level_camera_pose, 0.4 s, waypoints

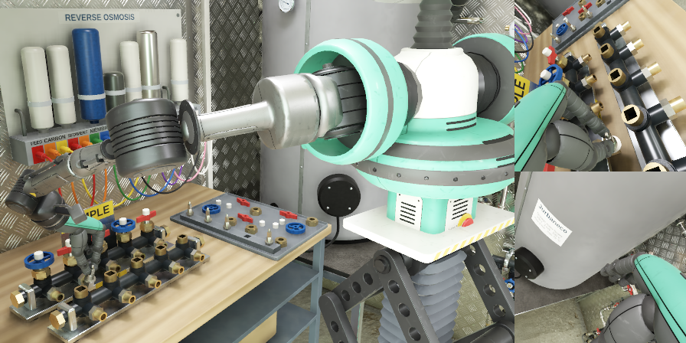R 449 111 1272, 0 100 -1, -13 1 99, 96, tips 15 -12 123, 21 106 124, 4 106 125, -13 107 122, -28 104 102. L -337 505 870, 0 100 0, -49 0 -87, 0, tips 15 -36 125, 16 -55 126, 6 -44 71, -9 -40 63, -22 -39 57. Base. Camera 597, 0 32 95, 100 -1 0
R612528568500600499487501599096t500500500i500500500m500500500r500500500l500500500 L416626467500600500451500413000t500500500i500500500m500500500r500500500l500500500 B500500500

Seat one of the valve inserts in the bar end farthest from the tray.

R612528568500600499486501599096 L416623467500600499451499413000t502490498i502510497l501499499 B500499500
